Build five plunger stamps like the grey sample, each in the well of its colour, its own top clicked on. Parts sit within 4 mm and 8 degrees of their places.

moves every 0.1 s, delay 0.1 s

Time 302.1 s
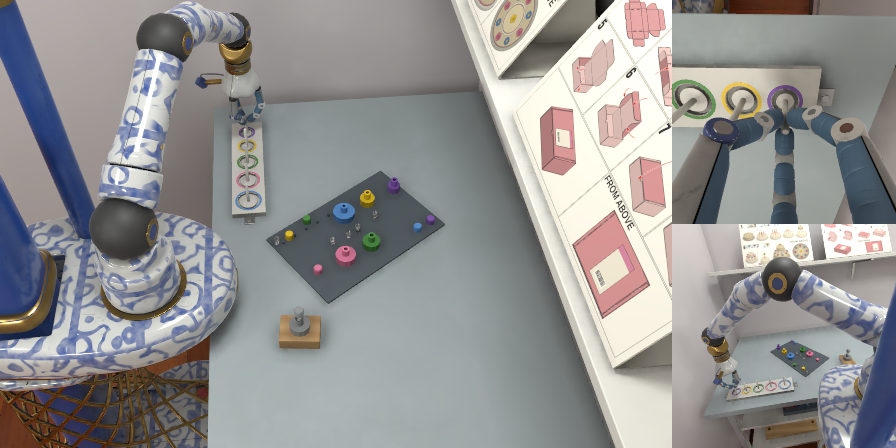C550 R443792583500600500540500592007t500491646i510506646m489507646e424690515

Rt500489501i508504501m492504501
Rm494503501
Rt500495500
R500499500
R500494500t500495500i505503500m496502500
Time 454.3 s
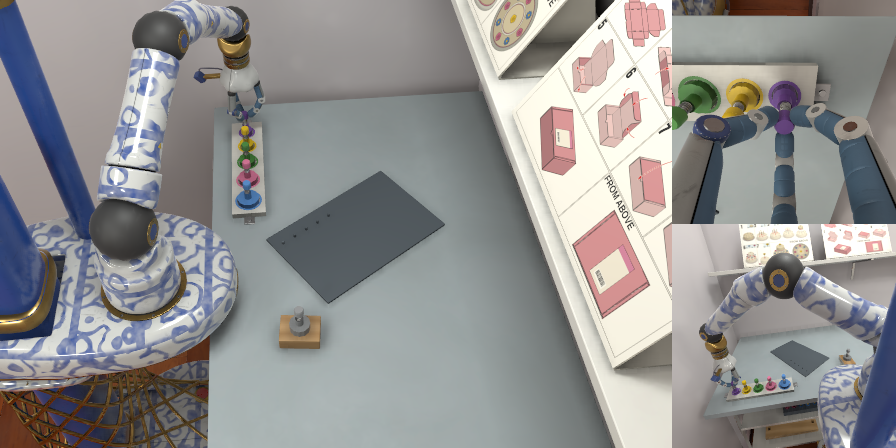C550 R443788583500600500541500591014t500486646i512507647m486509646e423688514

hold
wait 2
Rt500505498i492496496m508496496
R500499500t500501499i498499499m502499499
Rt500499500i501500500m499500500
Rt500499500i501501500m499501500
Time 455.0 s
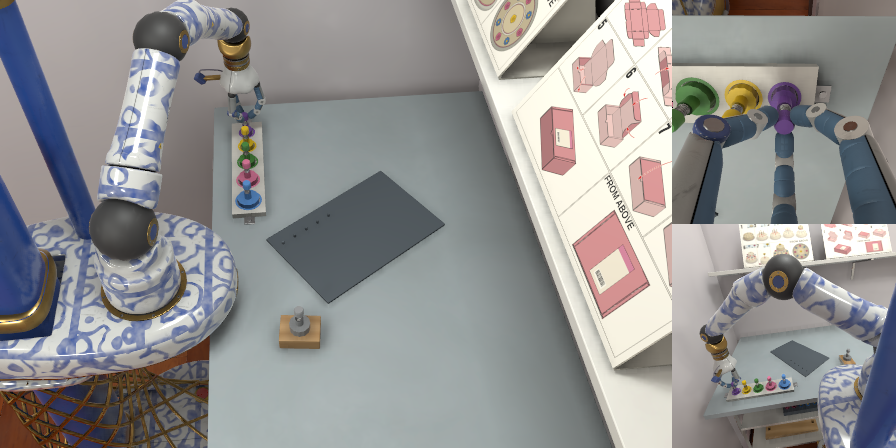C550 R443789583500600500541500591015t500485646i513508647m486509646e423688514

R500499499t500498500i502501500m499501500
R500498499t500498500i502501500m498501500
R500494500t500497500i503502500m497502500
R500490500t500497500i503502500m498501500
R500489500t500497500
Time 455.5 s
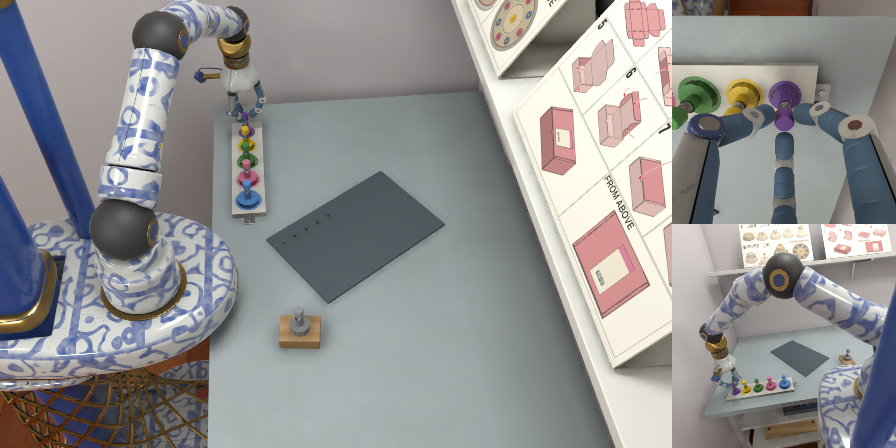C550 R443788583500600500541500591021t500482646i516509647m483510646e423688514

R500490500
R500494500
hold
hold
R501500500t500502500i497498499m502499500
R501501500t500504500i495497499m504497500
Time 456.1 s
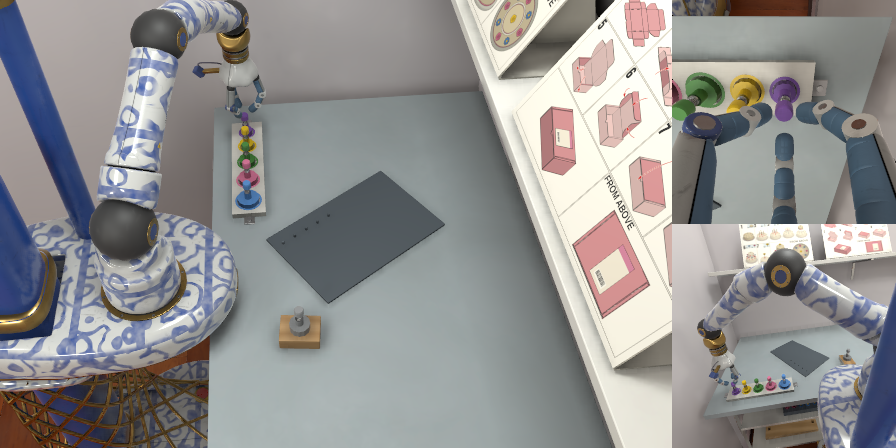C550 R443784583500600500541500591025t500480646i518510647m482511646e423686513

R501501500t500504500
R500501500t500504500i496498500m504497500
R500501500t500504500i497498500m504498500
R500501500t500504500i497498500m504498500
R500501500t500504500i496498500m504498500
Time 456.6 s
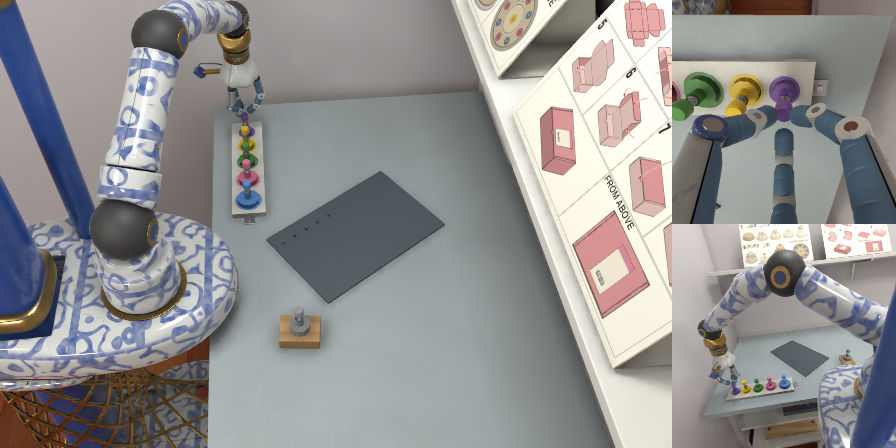C550 R443785583500600500541500591013t500486646i512507646m487507647e423687513

R500502499t500504500i496498500m504497500
R500503499t500504500i496498500m504497500
R500504500t500504500i496498500m504497500
R500506500t500504500i496497500m505497500
R500509500t500504500i496498500m500500499
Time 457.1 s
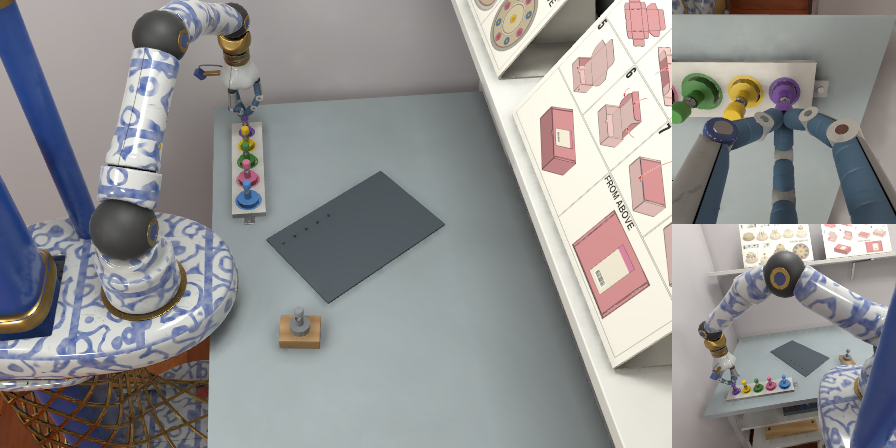C550 R443786583500600500541500591002t500491646i507504646m492504647e423687514

R500511499t500503498i497499498m505498497
R500513499t500505497i494497497m509496495
R500513499i495497497
R500512499
R500507500
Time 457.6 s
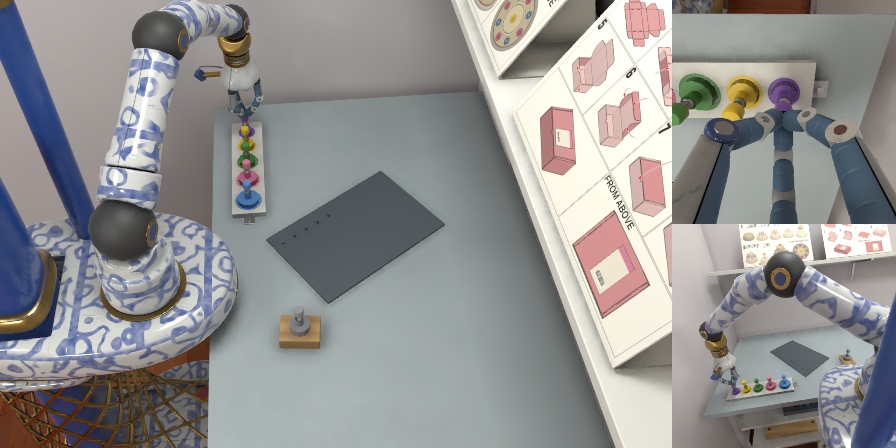C550 R443786583500600501541499591000t500492646i505503645m492504647e423687514

R500501500
R499496500
R499492499
R500493500t500505497m508496495
Rt500506497i493496496m509495495
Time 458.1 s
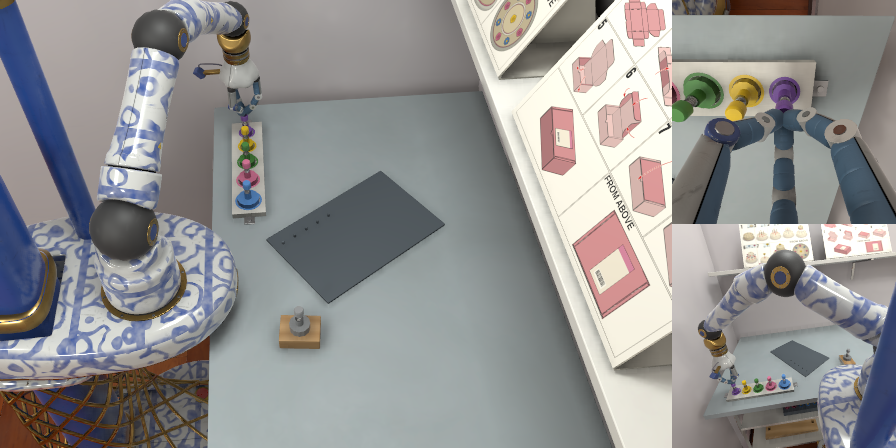C550 R443784583500600500541500591000t500492646i506503646m494504647e423687513

R500499500t500507496i492495495m510494494
Rt500508496i491495494m511494493
Rt500509496i490494494m512493493
Rt500509495i489494493m513493492
R502497497t500500499i497499498m504498497
R504494493t500475504i521512504m480512503
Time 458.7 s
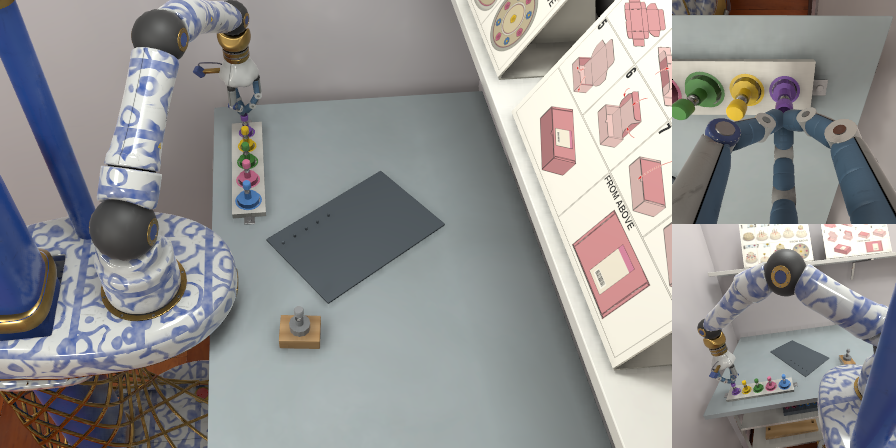C550 R443784583500600500541500591000t500493646i506503645m494503646e423686513

R511496484t500454503i538523504m459523502
R520500473500499500500t500451500i545526501m453527500
R527505464500498500500t500465497i534520498m466520498
R530509458t500484497
R532513456500498500500
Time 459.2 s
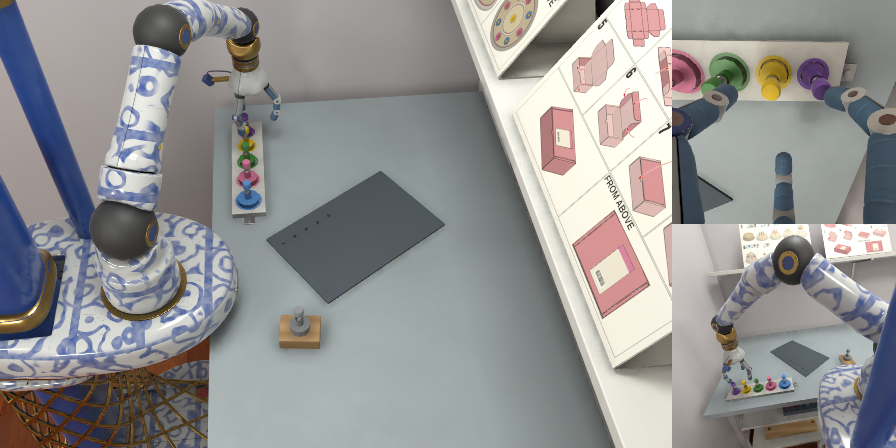C550 R451784572500600500540500592094t500443648i546526648m452527648e426680507

R532514455
R532514455499498500500
R532515456
R531517456499499500500
R530518458500499500500
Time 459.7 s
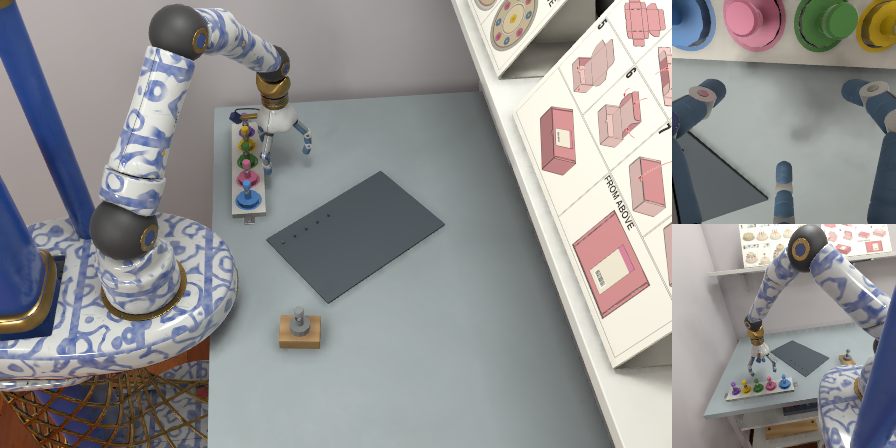C550 R468791549500600500537500593108t500438647i554531647m446531647e436675498

R526519464500499500500
R520519472499499500500
R512517483
R506513492
R502508497
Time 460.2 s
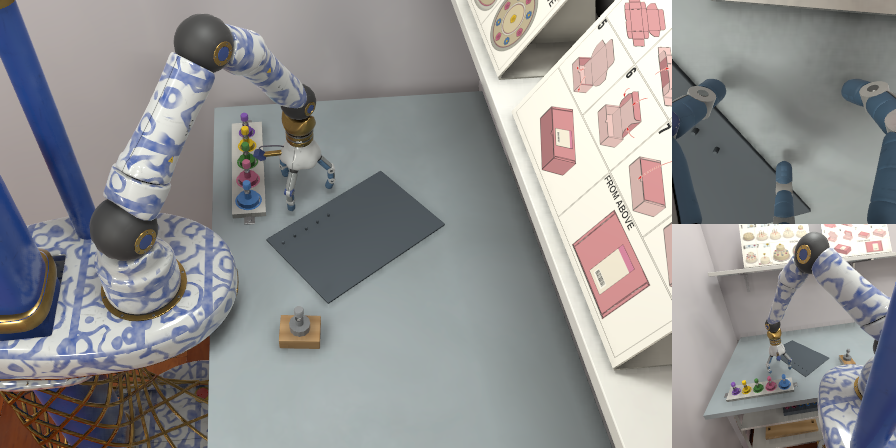C550 R481801532500600500535501594108t500438647i554531647m446531647e446676494

hold
hold
R500499500
hold
R500501500
R500504500
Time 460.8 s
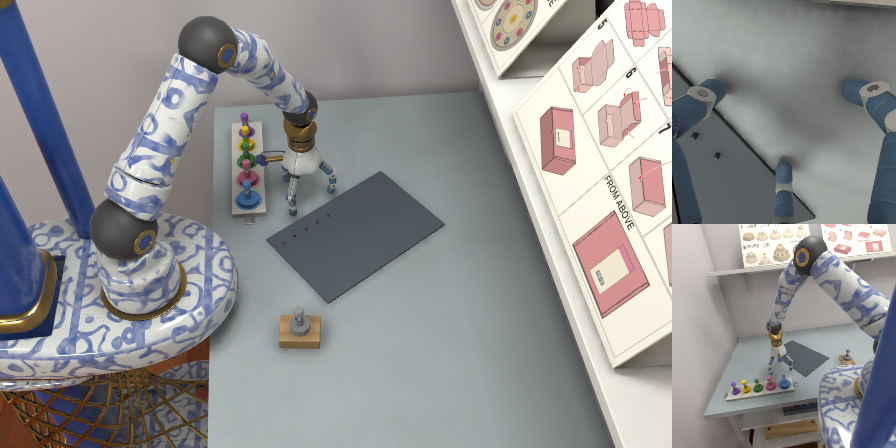C550 R481803531500600499535501594108t500438647i554531647m446531647e447677494

R500506500
R500504500
R500500500
Rm499500500
hold
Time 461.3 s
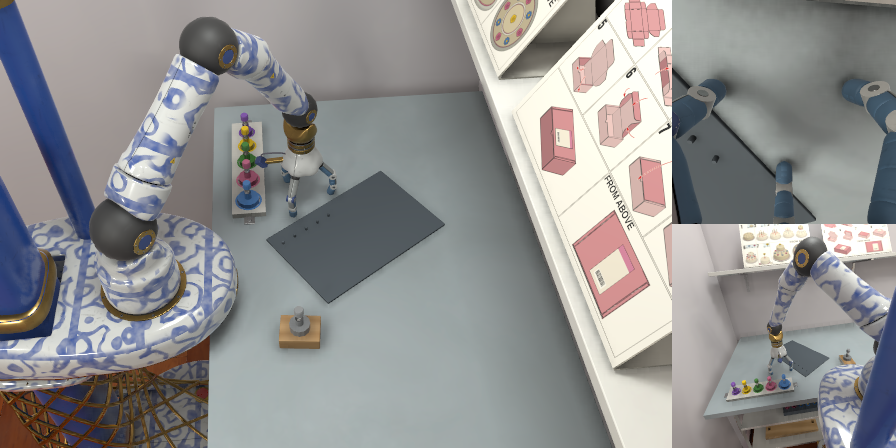C550 R481804531500600500535500594108t500438647i554531646m446531647e448678495

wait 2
Ri501501500
R501500498
R505499493
R511499488
R518499483500501500500
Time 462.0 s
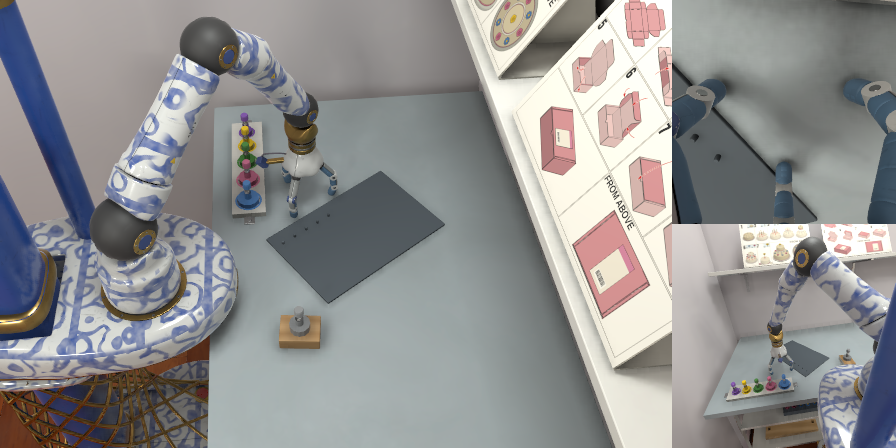C550 R482804530500600499535501594109t500438647i555532647m446531647e448678494

R523500479500503500500
R526500477500503500500t500499500
R526500476500503500500
R526501475500503500500m494499500
R525501475500503500500
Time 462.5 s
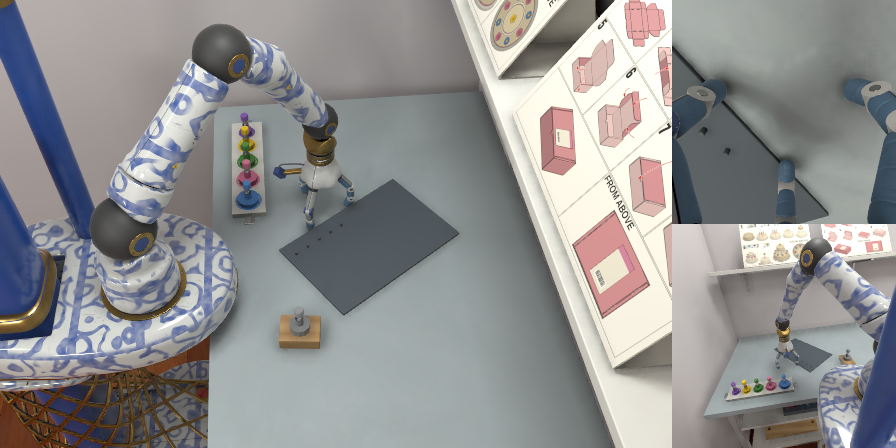C550 R493804521500600500539500592107t500438647i555532647m451532647e455678488

R525501475500503500500m491498499
R525501474500503500500m490498499
R525501473500503500500m490498499
R524500474499504500500m489498499
R524500474499504500500m488497499
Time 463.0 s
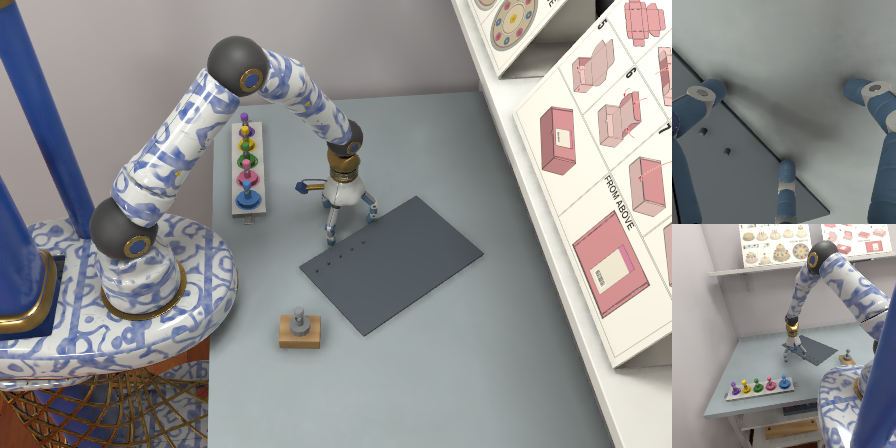C550 R504804510500600500542500591107t500438647i555532647m451533647e462679481

R524501474500503500500
R523501473500503500500m489497499
R521500472m490497499
R517500472500500500500
R512501470500497500500m492497499
